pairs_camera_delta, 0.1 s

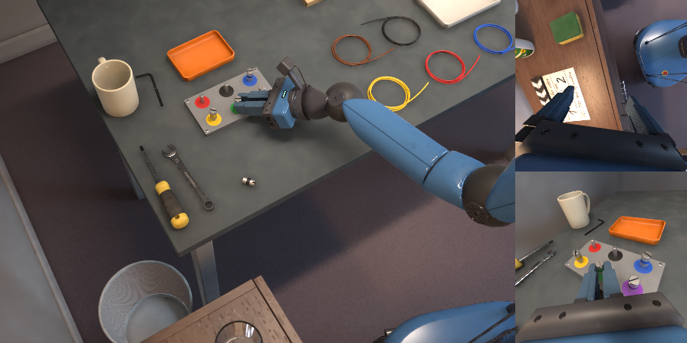R -30 -141 1166, -85 -5 52, 33 -82 46, 13. L 242 438 723, -24 43 87, 97 4 25, 94. Camera 989, 2 -48 -88

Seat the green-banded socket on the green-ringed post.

R: position x=+0 y=+0 z=+0 rotation rx=+0.2 ry=+0.3 rz=-0.2 grip=+16 | L: position x=+0 y=+0 z=+0
